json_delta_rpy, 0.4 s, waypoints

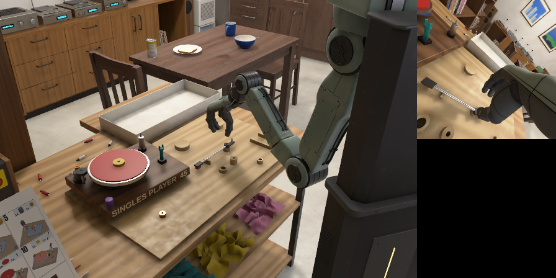R 573 164 116, 6 -11 -99, 86 51 0, 40, tips 20 26 149, 31 85 150, 8 85 150, -14 48 79. Base. Camera -682 571 869, 82 -23 -52, -27 -96 0

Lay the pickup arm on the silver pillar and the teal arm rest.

{"arm": {"position": {"x": 8.9, "y": -27.6, "z": -26.5}, "rotation": {"roll": -0.6, "pitch": -0.5, "yaw": -1.6}, "thumb": {"thumb_x": 0.0, "thumb_y": 0.7, "thumb_z": 0.0}, "index": {"index_x": 0.0, "index_y": 0.8, "index_z": 0.0}, "middle": {"middle_x": 0.0, "middle_y": 1.0, "middle_z": 0.0}, "ring": {"ring_x": 0.9, "ring_y": -0.1, "ring_z": -0.1}}}
